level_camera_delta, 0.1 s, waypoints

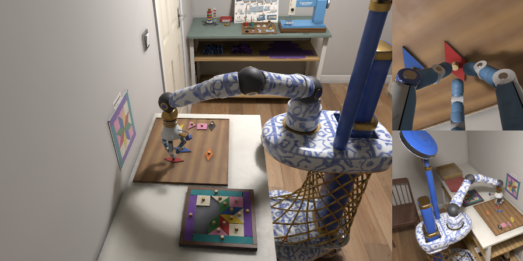R -136 856 1026, 0 100 0, -91 0 -42, 18, tips 0 -17 146, 15 9 147, -15 9 147. Base. Camera 1717, -3 59 81, 100 5 0

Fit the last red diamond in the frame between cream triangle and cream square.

R496501506500497501501t500501500i499500500m501499500 B500500500
